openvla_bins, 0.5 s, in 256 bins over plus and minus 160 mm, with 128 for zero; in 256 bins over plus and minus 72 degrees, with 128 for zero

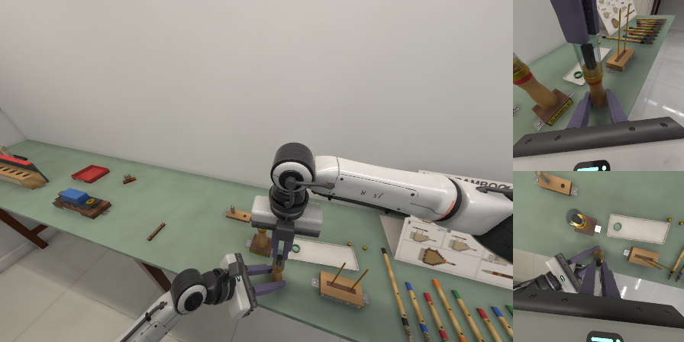R 59 200 421, 1 80 60, 98 11 -16, 13. L 60 312 505, 77 26 58, 38 56 -74, 34. Base. Camera 575, 0 -80 -60

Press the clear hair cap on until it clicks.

128 116 119 128 128 128 82 128 128 128 128 128 128 48 128 128 128
